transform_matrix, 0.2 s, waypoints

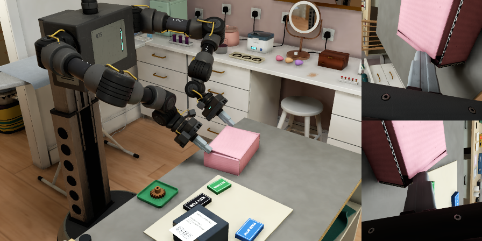R 636 -120 81, 83 7 -56, 56 1 83, 0. L 636 98 81, 83 -7 -56, -56 0 -83, 0. Base. Camera 1177 -1274 881, -44 77 -47, 88 48 -2
right matrix: -0.058 0.559 0.827 0.636 0.998 0.005 0.067 -0.120 0.033 0.829 -0.558 0.081; gripper: 0.000
left matrix: -0.060 -0.558 0.827 0.636 -0.997 0.002 -0.072 0.098 0.039 -0.830 -0.557 0.081; gripper: 0.000
base: 0.000 0.000 0.000

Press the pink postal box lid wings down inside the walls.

right matrix: -0.058 0.559 0.827 0.635 0.998 0.005 0.067 -0.116 0.034 0.829 -0.558 0.081
left matrix: -0.060 -0.559 0.827 0.637 -0.997 0.002 -0.072 0.095 0.039 -0.829 -0.558 0.081
